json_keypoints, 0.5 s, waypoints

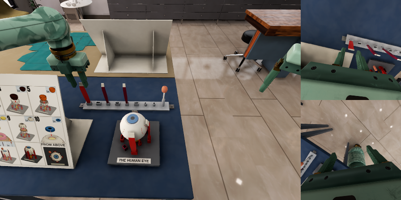R 455 -352 220, 1 -1 -100, -56 -83 0, 93. L 581 284 133, -1 1 -100, 1 -100 -1, 33. Base. Camera 180 2 489, 67 2 -74, 3 -100 0
{"right": {"points": [453.8, -351.6, 339.8, 486.8, -305.6, 219.8, 423.0, -399.1, 219.8]}, "left": {"points": [582.6, 283.3, 252.6, 581.3, 257.5, 132.5, 580.6, 310.8, 132.8]}, "base": [0.0, 0.0, 0.000]}

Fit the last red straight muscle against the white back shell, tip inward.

{"right": {"points": [453.6, -351.8, 339.9, 486.6, -305.8, 219.9, 422.9, -399.2, 219.8]}, "left": {"points": [581.9, 283.5, 242.7, 580.8, 257.6, 122.6, 580.0, 310.9, 122.9]}, "base": [-0.1, 0.0, 0.000]}
